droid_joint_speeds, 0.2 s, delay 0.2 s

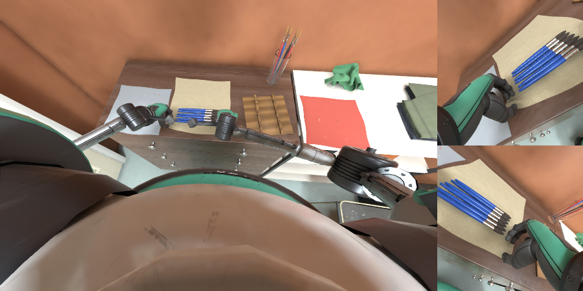R joints 39 20 -81 103 3 -81 79, 380 43 167, 1 0 -100, 100 5 1, 28, tips 14 26 124, 24 68 125, 6 68 125, -10 40 66, -21 39 60. L joints -15 57 -18 121 16 -52 50, 372 283 166, 0 0 -100, -100 -4 0, 18, tips 16 -32 123, 23 -65 124, 6 -65 124, -10 -40 64, -21 -39 57. Torso joints 355. Base. Head 9 66. Camera 71 9 720, 38 6 -92, 15 -99 0

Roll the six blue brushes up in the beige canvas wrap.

[0.00, 0.00, 0.00, 0.00, 0.00, 0.00, 0.00, 0.70, 0.000, 0.000, 0.000, 0.000, 0.000, 0.000, 0.005, 0.000, 0.000, 0.000, 0.000, 0.000, 0.000, 0.000, 0.000, 0.00, 0.00, 0.00, 0.00, 0.00, 0.00, 0.00, 0.79, 0.000, 0.011, 0.004, 0.000, 0.000, 0.000, 0.000, -0.001, 0.005, 0.000, -0.005, -0.003, 0.000, 0.000, 0.000, 0.000, 0.000, 0.000, 0.00, 0.00, 0.00]
